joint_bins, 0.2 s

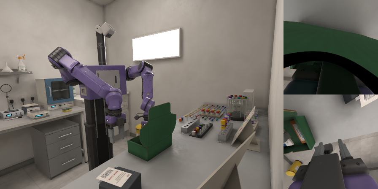R joints 118 29 34 93 -45 -59 53, 534 -213 937, 1 1 -100, 7 -100 -1, 49. L joints 103 -11 29 65 -29 -51 67, 559 3 863, 8 1 -100, 8 -100 0, 33. Torso joints 831. Base. Camera 1171 -607 1262, -74 66 -14, 67 74 -4

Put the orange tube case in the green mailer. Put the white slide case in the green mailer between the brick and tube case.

128 129 128 128 128 128 127 134 117 124 124 118 127 131 126 75 128 128 128 128
